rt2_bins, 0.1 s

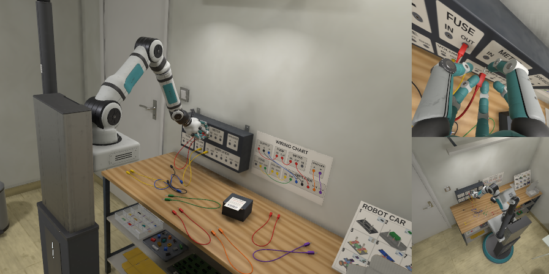R 747 122 1044, 76 -8 -64, -30 -92 -24, 40, tips 0 -36 147, 35 -11 147, 21 29 147, 3 11 145, -4 -10 144. Base. Camera -544 -1134 1688, 68 65 -34, 71 -70 9

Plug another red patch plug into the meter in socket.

0 131 128 128 128 128 128 215 128 128 128 128 128 128 128 128 128 128 128 128 128 128 128 128 128 128
